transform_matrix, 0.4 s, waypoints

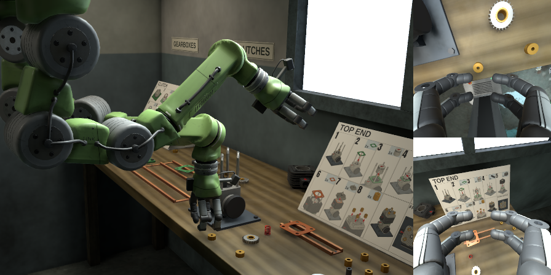R 657 -210 330, 78 -20 -59, -25 -97 0, 27, tips 19 -22 130, 18 22 130, -18 22 131, -18 -22 130. L 448 -88 42, 0 0 -100, -24 -97 0, 30, tips 19 23 131, 18 -23 131, -18 -23 130, -18 23 130. Base. Camera -103 -1066 548, 48 85 -23, 87 -49 1
right matrix: 0.572 -0.250 0.782 0.657 -0.148 -0.968 -0.201 -0.210 0.807 0.000 -0.590 0.330; gripper: 0.027; thumb: 0.019 -0.022 0.130; index: 0.018 0.022 0.130; middle: -0.018 0.022 0.131; ring: -0.018 -0.022 0.130
left matrix: 0.970 -0.245 0.001 0.448 -0.245 -0.970 0.003 -0.088 0.000 -0.003 -1.000 0.042; gripper: 0.030; thumb: 0.019 0.023 0.131; index: 0.018 -0.023 0.131; middle: -0.018 -0.023 0.130; ring: -0.018 0.023 0.130
base: 0.000 0.000 0.000

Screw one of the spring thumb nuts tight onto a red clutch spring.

right matrix: 0.571 -0.250 0.782 0.657 -0.147 -0.968 -0.202 -0.210 0.807 0.000 -0.590 0.330; index: 0.018 0.021 0.130; middle: -0.018 0.021 0.130
left matrix: 0.969 -0.246 -0.002 0.455 -0.246 -0.969 0.003 -0.080 -0.003 -0.002 -1.000 -0.004; middle: -0.018 -0.023 0.131; ring: -0.018 0.023 0.131
